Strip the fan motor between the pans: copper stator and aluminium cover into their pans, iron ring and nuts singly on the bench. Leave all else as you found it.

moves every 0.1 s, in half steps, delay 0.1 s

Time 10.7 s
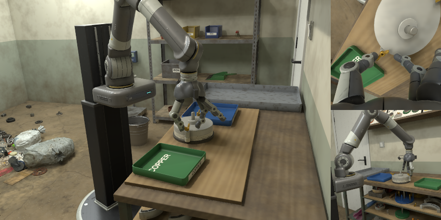C519 R523610508500600501594500534044t500465676i530625657m500532678r470625657e466490569

R469500497504500486500t500501500m500488500
R465498500t500505499i500499501m500494498r500499501
R487500499500500496500t500517496i500494505m500483493r500494505
Rt500507500i500500501m500498500r500500501
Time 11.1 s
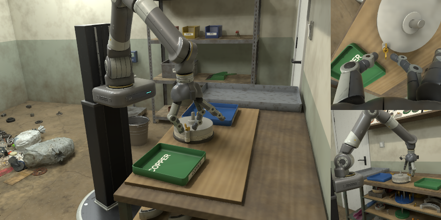C519 R519610506506600502594493534029t500469676i530625657m500521677r470625657e461488569

R501500503t500503499m500495499
Rt500511496i500497503m500482493r500497503
Rt500500501i500502499m500501501r500502499
Rt500507499i500497503m500493498r500497503
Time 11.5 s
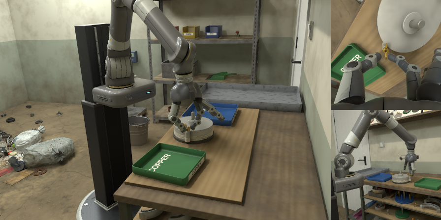C519 R519610507507600502594493534002t500481673i530622659m500507672r470622659e461488569

Rt500498502i500502498m500505504r500502498
Rt500511496i500499501m500484493r500499501
Rt500521490i500496503m500470483r500496503
Rt500497502i500503497m500506504r500503497
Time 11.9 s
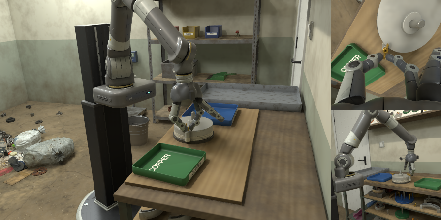C519 R519610507507600502594493534000t500483673i530621660m500506674r470621660e461488569

Rt500505499i500502498m500494498r500502498
Rt500516493i500497502m500478488r500497502
Rt500525487i500492506m500464476r500492506
Rt500523488m500466477
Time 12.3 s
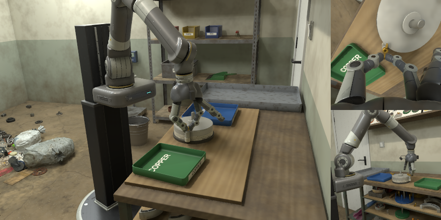C519 R519610507507600502594493534000t500485673i530618662m500506674r470618662e461488569

Rt500524488i500492506m500465477r500492506
R498496499i500492505r500492505
R498492499i500492505r500492505
R500488500i500492505r500492505
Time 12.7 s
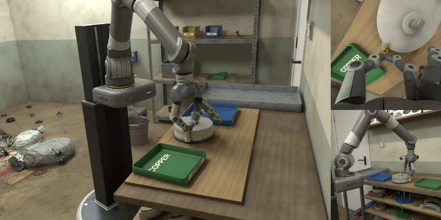C519 R519610507507600502594493534000t500485673i530610668m500506674r470610668e461488570

R500488500i500492505r500492505
R500492500i500492505r500492505
R500496500i500492504r500492504
hold
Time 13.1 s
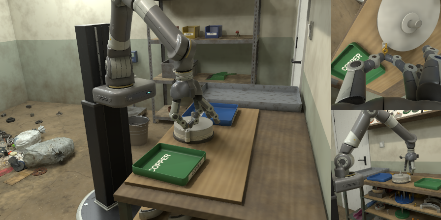C519 R519608507507600502594493534000t500485673i530599674m500506674r470599674e461487570

hold
R518490499i500497501r500497501
R541484497
R571492493
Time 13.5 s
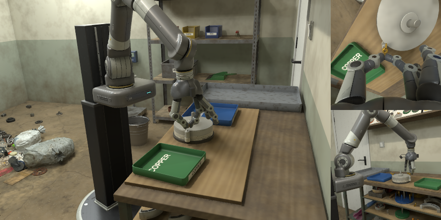C519 R522606506507600502594493534000t500485673i530595676m500506674r470595676e463488570

R593506489
R602512487
R602512489
R602512489
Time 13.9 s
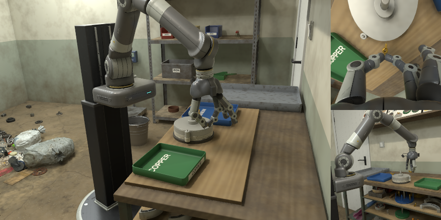C519 R545608504506600502594493534000t500485673i530594676m500506674r470594676e475497563

R603512490
R602512489
R602512489
R602512489
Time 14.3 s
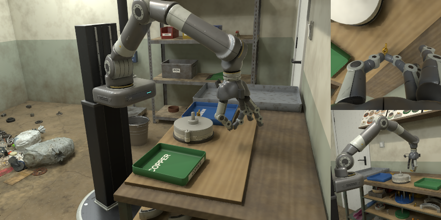C519 R565610502506600503594494534000t500485673i530594676m500506674r470594676e490511558

R602514489
R593530489
R577548489
R545560492
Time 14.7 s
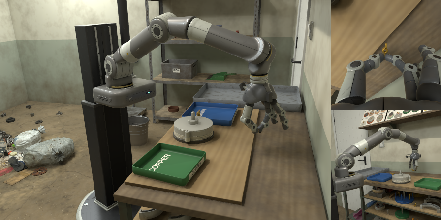C519 R587615499506600503594494534000t500485673i530594676m500506674r470594676e506532555

R514562498
R501546498
R498528499
R500512500
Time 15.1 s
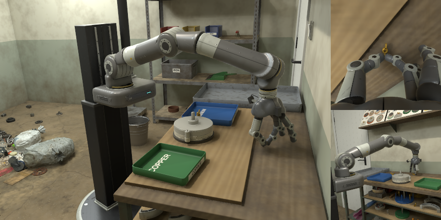C519 R591627499506600502594493534000t500485673i530594676m500506674r470594676e508538554

hold
hold
hold
hold
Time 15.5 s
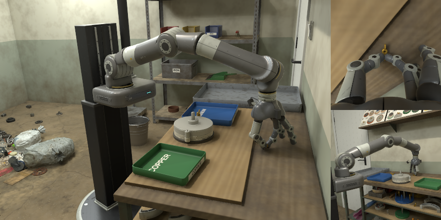C519 R591628499507600502594493534000t500485673i530594676m500506674r470594676e508538554

Rt500514494m500477487
Rt500502499m500496498
R498490499t500499500m500501500
R498466499t500498500m500502500
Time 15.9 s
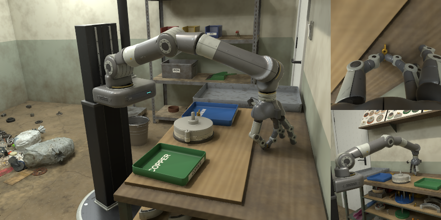C519 R591627499507600502594493534000t500484673i530594676m500507675r470594676e508537554

R500438500t500497500m500503500
R500416500t500493500i500506497m500509500r500506497
R495408506t500481501i500516491m500522502r500516491
R479410521t500483502i500517491m500521503r500517491
